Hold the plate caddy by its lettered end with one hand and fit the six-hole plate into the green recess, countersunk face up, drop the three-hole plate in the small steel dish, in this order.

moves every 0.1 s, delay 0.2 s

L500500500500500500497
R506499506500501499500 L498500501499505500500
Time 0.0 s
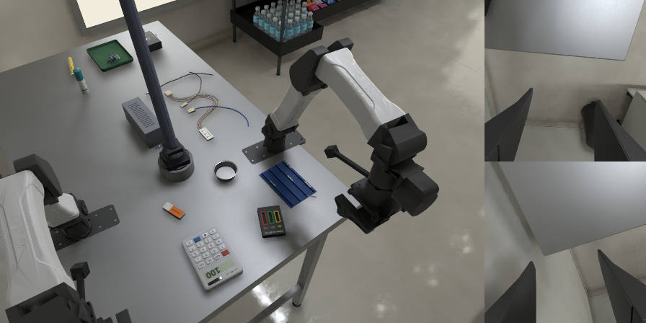C549 R434677294500600502588499548075 L563678367498600502587501549075

R516499514500502498500 L494501502497513501494
R528500527501504498500 L491503506496523502500
R539501539502505498500 L488502509495532504495
R545500545503506497500 L487503512495538505500
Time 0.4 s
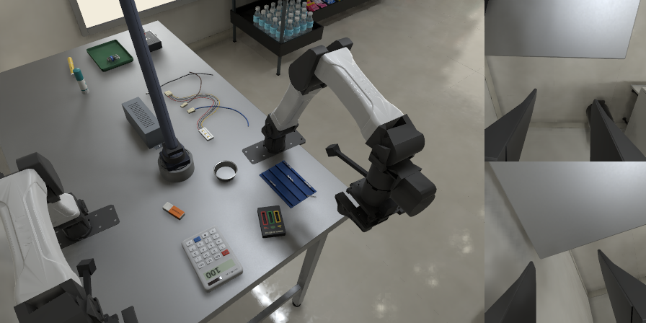C549 R438678297500600503588498547075 L562680368497600501592503539066

R546499545503507497500 L488504513495539505494
R547500543503508497500 L486506517497539506500
R550502543503507498500 L485506520499539507494
R550503546504507498500 L484506520500539508500
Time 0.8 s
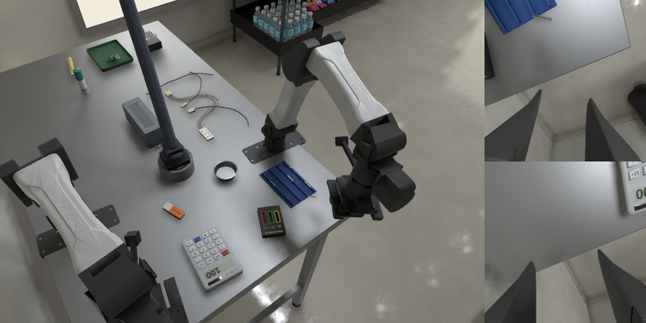C549 R455679313502600508592495539075 L558682373490600501599510491055

R549503547505507498500 L485505517500538508494
R548504547505507498500 L487505516501538507500
R549505546504506498500 L489506517503539506494
R548505547504506498500 L490506519504539505500
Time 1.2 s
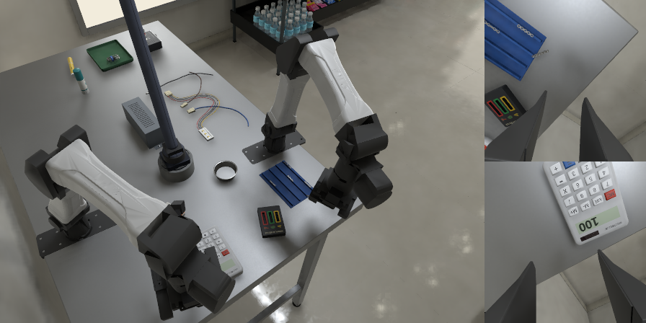C549 R473680331506599512595491531075 L553685380483598509581519444043

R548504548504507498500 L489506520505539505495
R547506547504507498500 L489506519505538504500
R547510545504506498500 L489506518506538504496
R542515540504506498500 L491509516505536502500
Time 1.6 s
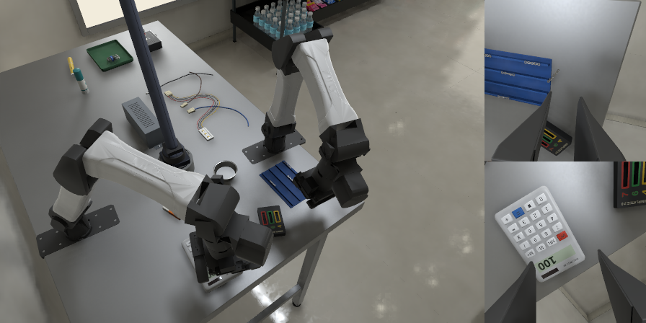C549 R490681349509598516597488522075 L550689386484596523541527413032

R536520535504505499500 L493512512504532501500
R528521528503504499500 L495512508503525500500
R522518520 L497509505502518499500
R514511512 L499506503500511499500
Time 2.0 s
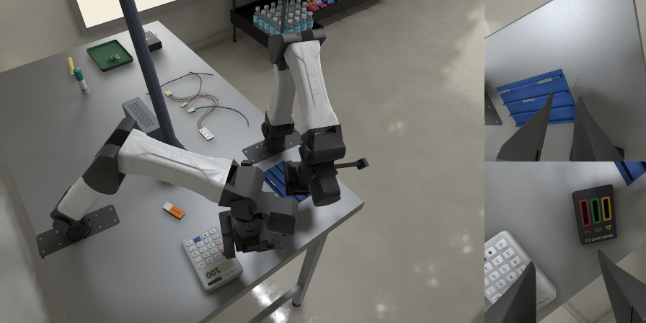C549 R504686363511597520598486515075 L546693391493594534498534406028

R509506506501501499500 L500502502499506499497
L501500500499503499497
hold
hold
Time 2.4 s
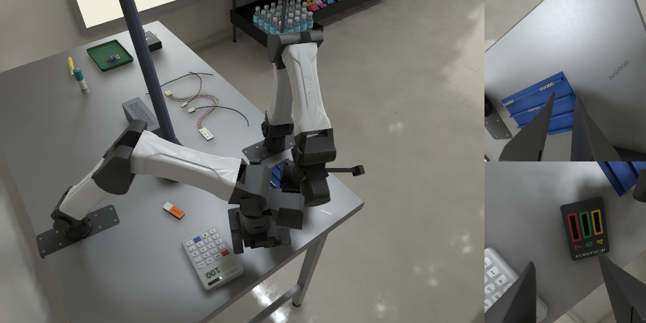C549 R508689366513597520598485513075 L546695393497593536487536407025

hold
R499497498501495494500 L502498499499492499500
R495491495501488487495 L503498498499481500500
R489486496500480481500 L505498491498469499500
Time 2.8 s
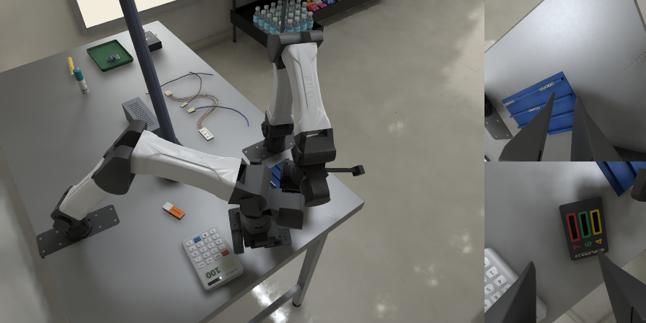C549 R508689366513597520598484513075 L546695393497593536488536407025

R487481496498475475496 L508498486496462498500
R486479495496472472500 L509498485496459497500
R485480495494471471497 L509498486497458497500
R485483496492472471500 L508499485497458496500
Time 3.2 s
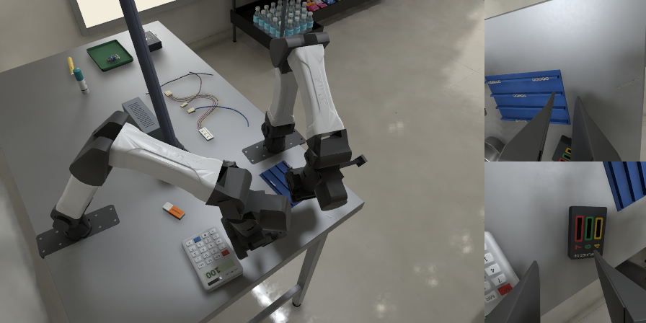C549 R504687365530592525584462539066 L548694390486595529527532409025

R485486497490472471496 L507499485497457496503
R486486498488473471500 L507498485498458496500
R486485497486473471497 L508498485499458495500
R487484498484474471500 L510499486499458494500
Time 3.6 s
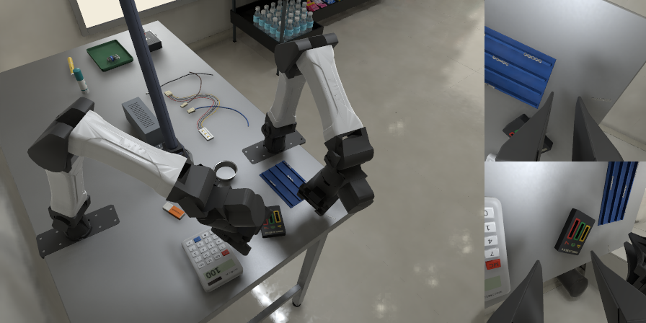C549 R499681363552580531544444570059 L550693386478596516574527438028

R488484498483474469497 L511501487500458493500
R489485500481475469500 L511503487501458493500
R489486499479477469496 L510505486501458493500
R489486499478478469500 L510505487502458493500
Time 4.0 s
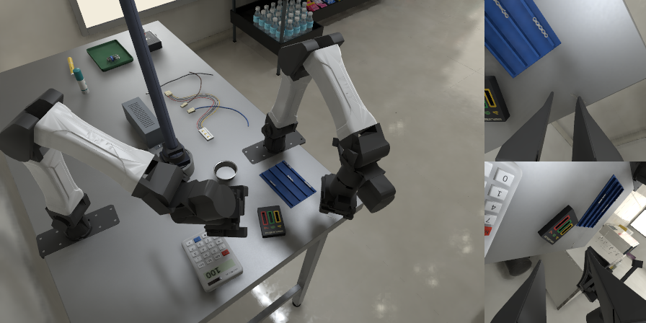C549 R494677362568563536495454589053 L553692382481598505597519488028

R489485499477479468497 L511505487503458494500
R489485499475480468500 L511505488504458494500
R489486500474482469500 L512505489504459494500
R490488500476484472500 L510504492505463495500
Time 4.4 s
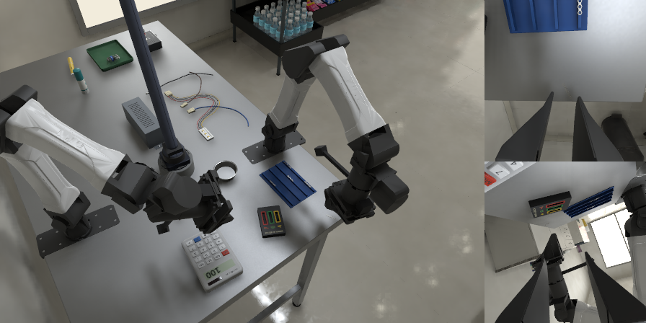C549 R490672362579545541457493590046 L556694377487599500590511543028

R491490501479487475496 L509503494506467496500
R494492501484491481500 L507503495505476497500
R495494501488494486500 L506503497504483497500
R497495500493496491500 L504502499503490498500
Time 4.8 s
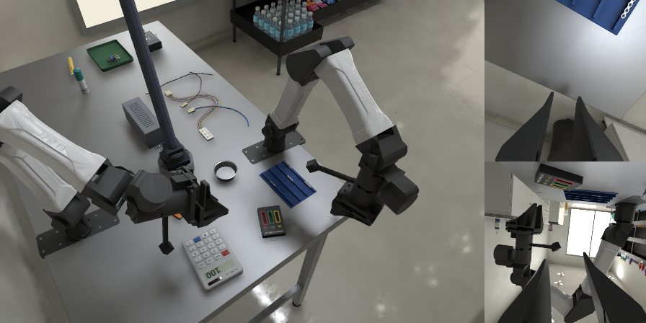C549 R487668362584530546446536576042 L558695375492600502560503580028

R497497500
R498498500499499498500
hold
R498498501498499498500 L503502500501499500494
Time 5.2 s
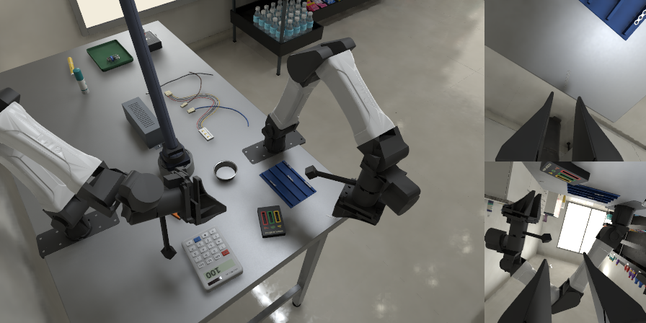C549 R487667362584526547446546571042 L558695374494600503551501586028

R497496500493497492500 L501508501502500499500
R496494500487494485495 L498513501502500498493
R494492501479491477500 L498519502502500498500
R493489501472489470496 L498522502503500498500
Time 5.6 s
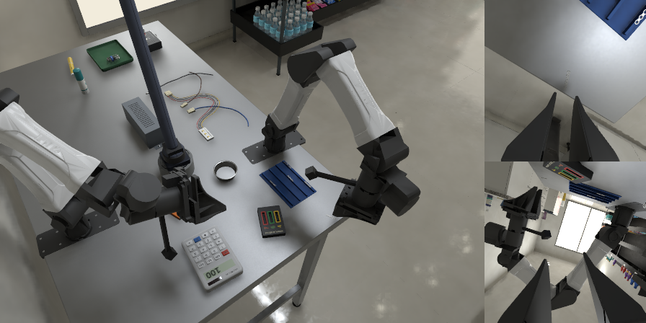C549 R486666362585524547448553567042 L558696374494600503552500586015

R493490502469489467500 L499520502
R493492503468489466500 L499516501
R493494504470491469500 L499513501
R493496503474493474496 L499512501
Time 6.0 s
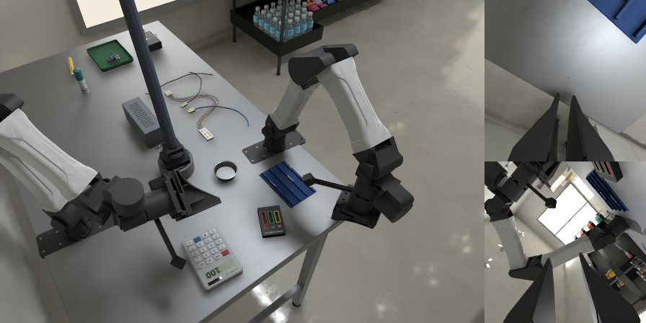C549 R484662362584509553469589534033 L558702374496600504552498586015

R493497503480495480500 L499511502
R495499502487496487500 L499511502
R496501501493498493500 L499516503503500499500
L499521504503500499495
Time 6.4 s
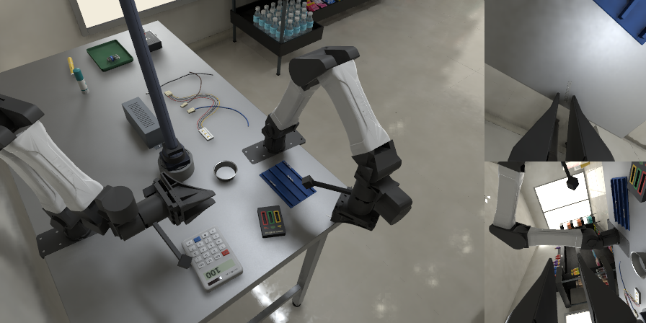C549 R482660363581500558498600502029 L558703374496600504552498586015

R498503501 L499522504
hold
hold
hold
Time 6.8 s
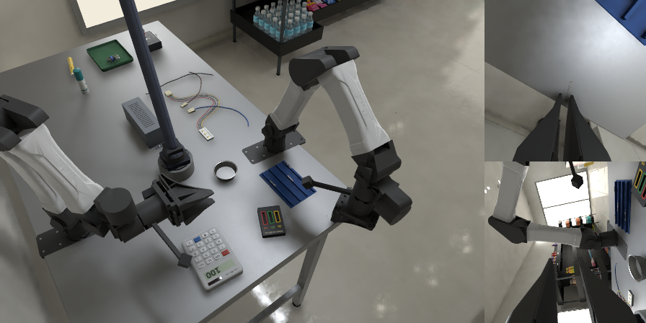C549 R482659363581499559502600498029 L558704373496600503552499586010

hold
L500522506504500499490
hold
L501522507
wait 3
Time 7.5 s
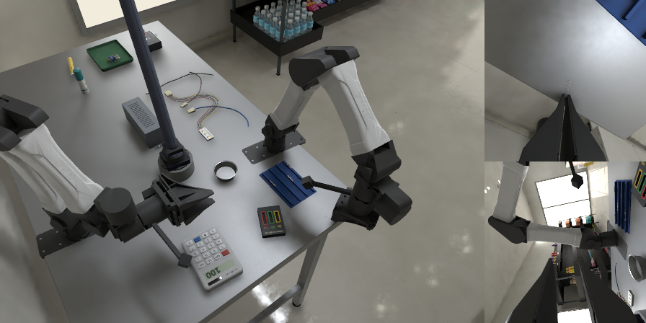C549 R482659363581499559502600498029 L558704373496600503552500586003

L501508503502500498500
L501495500500500498500
L498488499499499499500
L496482497496499499500
L497477496489496499500
L495472498482493500500
L485469502476491503500
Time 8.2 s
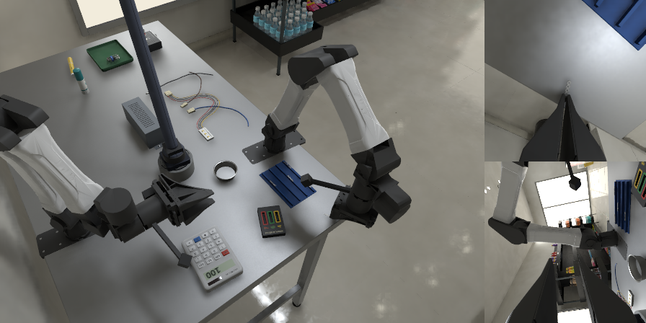C549 R482659363581499559502600498029 L556701374495600502551501586003

L478466503470491507500
L469465502467492510500
L463466500466495513500
L457467498467498515500
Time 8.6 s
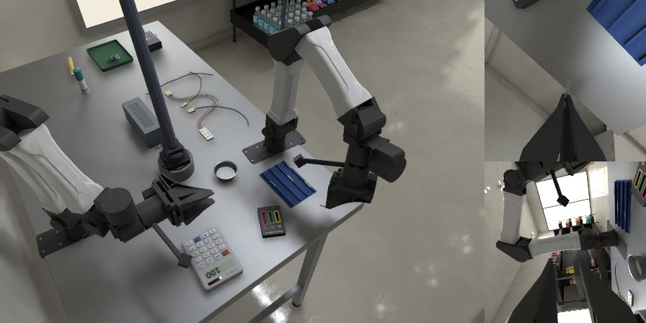C549 R482659363581499559502600498029 L551689374491594468541533585003

L455468497469501517500
L450470496472505518500
L446473495473509519500
L444477494475513519500
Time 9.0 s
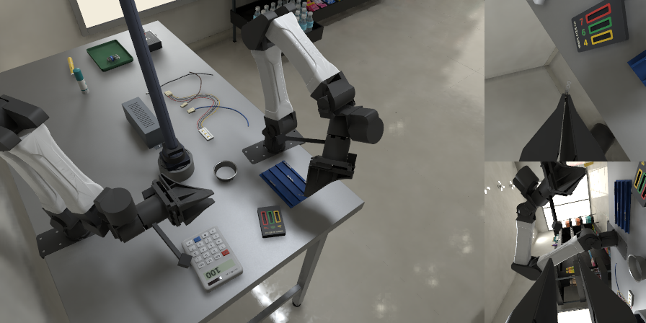C549 R482659363581499559502600498029 L534676373475569432529572563003

L444480493477516519500
L447485490480518519500
L448489488482520518500
L451492487486522515500
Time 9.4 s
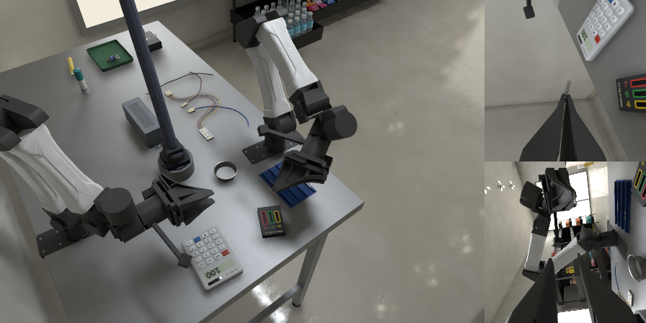C549 R482659363581499559502600498029 L514668369449535421515594531003

L456494488489521512500
L463495488490518508500
L471496488492514505500
L480496489494509503500
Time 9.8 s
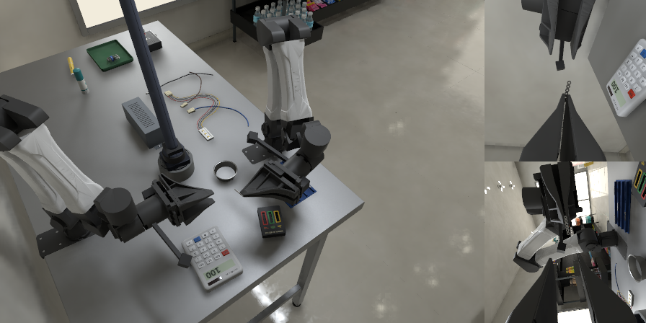C549 R482659363581499559502600498029 L497664363426508434503600509003

L486497491496506502500
L492499496498504501500
hold
hold
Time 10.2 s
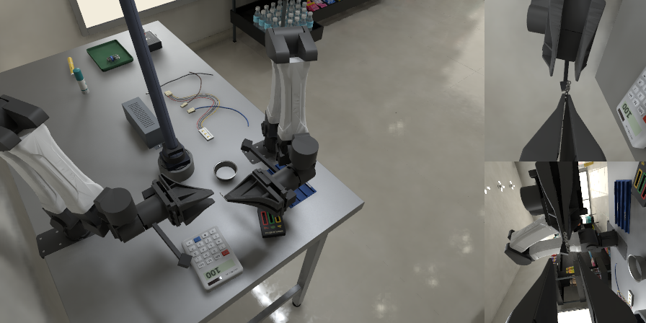C549 R482659363581499559502600498029 L490663360419501441499600504003

L498498499
R499503501499499500494
R502504501500501500500
R506505502500504501495
R508505502500506501500
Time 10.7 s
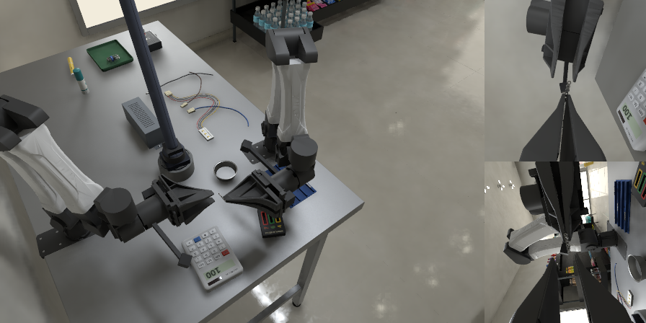C549 R482660364581499559503600498023 L489663360419501442499600504003

R508505504500505501495
R507504504500505501500
R506504503500504501500
R504504502500503501500
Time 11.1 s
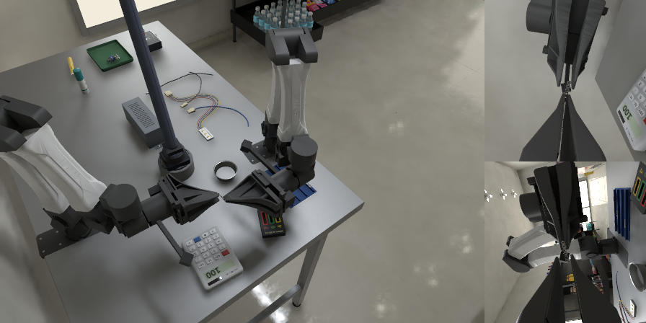C549 R485660364584500554502600498014 L489663360419501442499600504003

R503504501
R502503500500501501500
hold
hold
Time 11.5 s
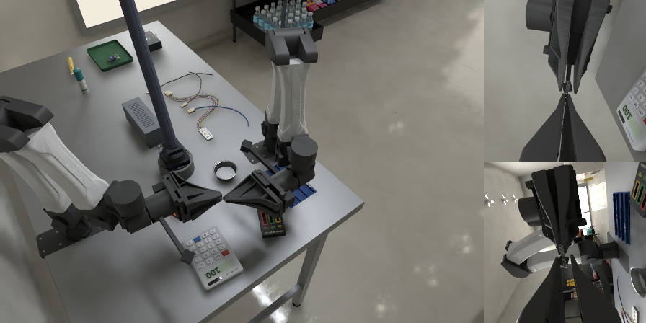C549 R487661365586500551501600498014 L489663360419501442499600504003

R501500501500500500497
R501500501500500500494
R501500501
R501501501500500500500
hold
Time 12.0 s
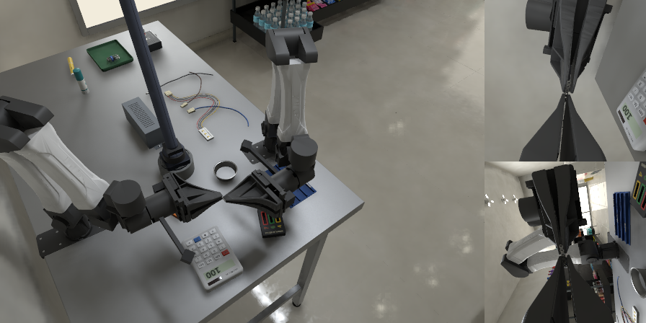C549 R487661365586500551501600498006 L489663360419501442499600504003

R501501501500500500494
hold
R500501501
hold
L498498499
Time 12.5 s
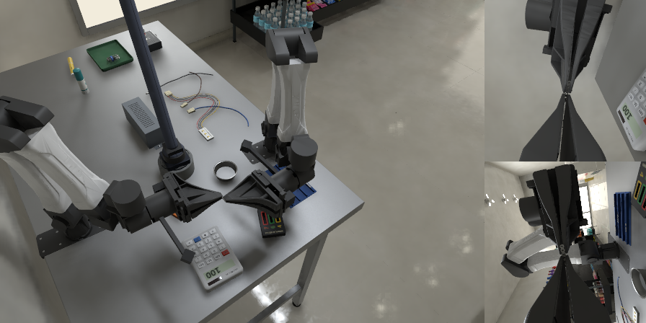C549 R487661365586500551502600498003 L489663360419501442499600503003

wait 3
R499498497501502502500 L505501503501497498500
R498497495501503504500 L511502506503495496500
R496496496502504508500 L516499508504493494500
R496497499502504512500 L520496508504492491514
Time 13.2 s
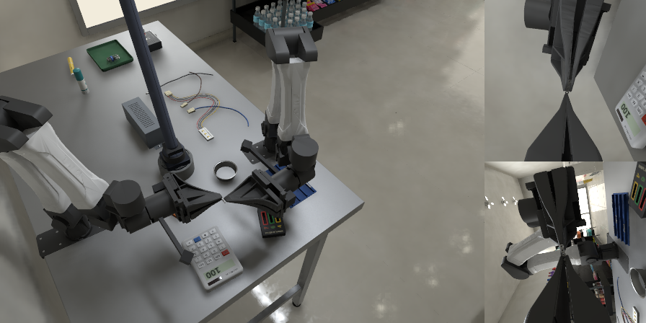C549 R486661364587501550499600499003 L491664360420504440501600505000

R495499498501505515500 L525498511507491487500
R496503499501506518500 L528500512510492483530
R498511500500507521500 L530504511513494481500
R501517502499507523500 L529509509514496479540
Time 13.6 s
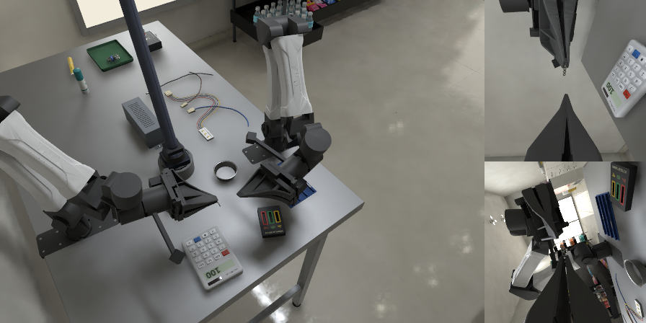C549 R484663364588516545480598503003 L498665364428520434514598514000

R504521504497506524500 L528513507516499477540
R507521505496506523500 L526513505516503477540
R510524506494506523500 L523518503518508476500
R511526507492506523500 L520522501519512476514
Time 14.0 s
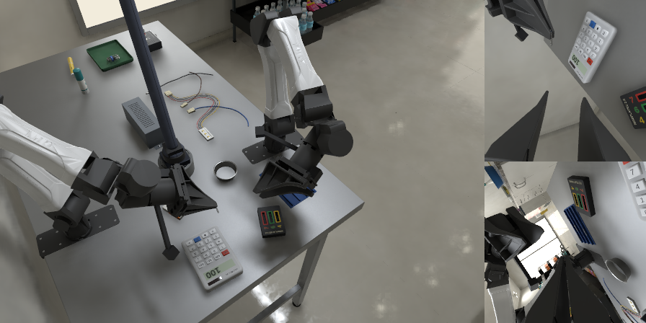C549 R484671365582544537451587505003 L509669368440552439540586533051

R513526508490505522500 L517524499520515476500
R516527510489504522500 L515525497521518477500
R519527512488503522500 L512526495522521479500
R521527513487503521500 L510527494523523481500
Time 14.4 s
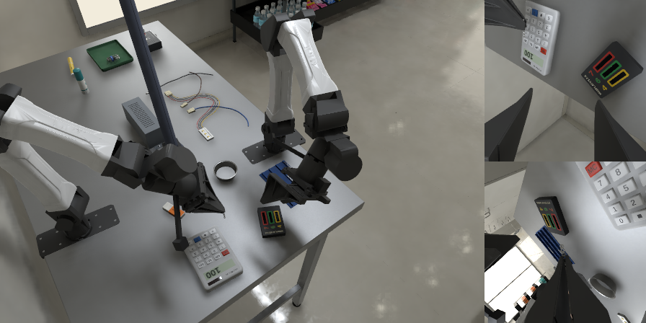C549 R489681368567570526428569500003 L516677368454581465570558542075

R521525513486502520500 L506526493523524483500
R520523513486501518500 L503524492521523486500
R517519511488500515500 L500522493518521490500
R514516509490500512500 L499520493516518493500
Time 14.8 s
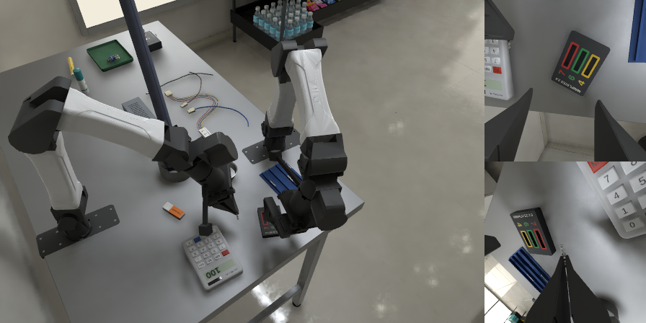C549 R497690372546588510412547492003 L520686365471596503591527531075

R510512506492500509500 L499516495512513496500
R507509505494500506500 L499512497509509497500
R503506503
R502504502498501502500
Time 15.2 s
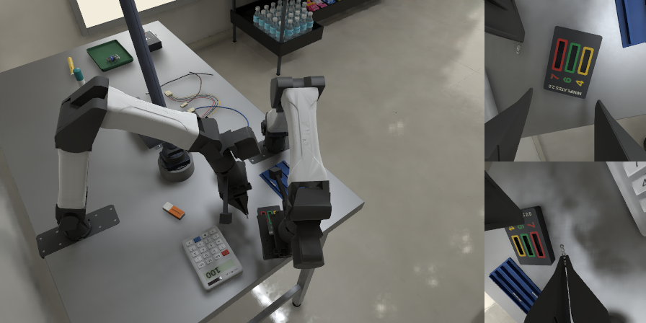C549 R502695375533594500407533487003 L519693363481595525598515515075

hold
L501502500501502499500
hold
L499504499503502501500
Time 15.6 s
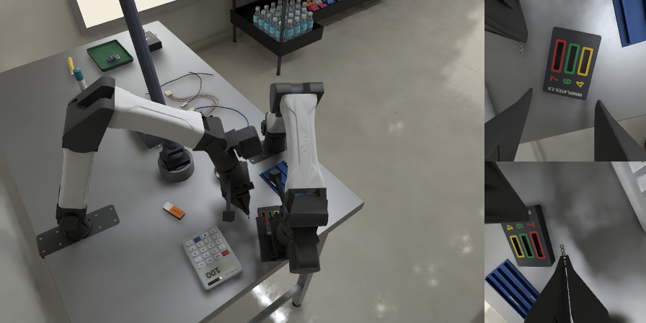C549 R503696376532595498406531486003 L519693363483595527598514513075

L497506499505501502500
L497509500506501503500
L497511502506502503500
L497513500505502502500
L498514498503501502500
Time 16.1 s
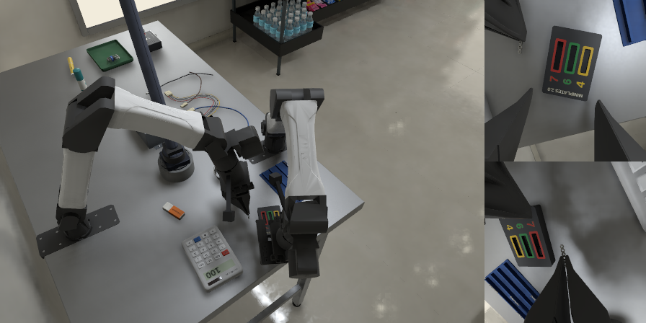C549 R503696376532595498406531486003 L519695363481593531598515514075

L497513500503501502500
L496512502
L498513501
L498514499
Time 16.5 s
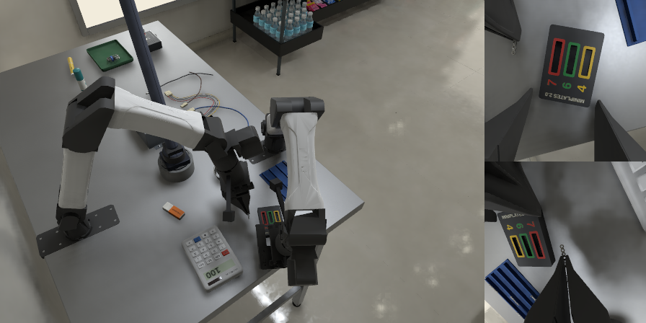C549 R503696376532595498406531486003 L518699363481591536598516513075

L498513499501501501491
hold
R500502500
hold
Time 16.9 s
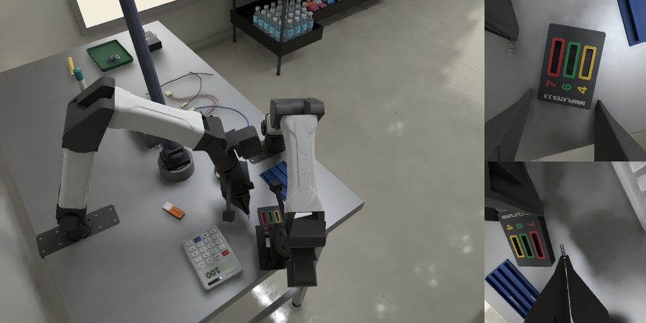C549 R503696376532595498406531486003 L519700363481591536598515513073

L497513499501500501491
hold
L498512499501501501494
hold
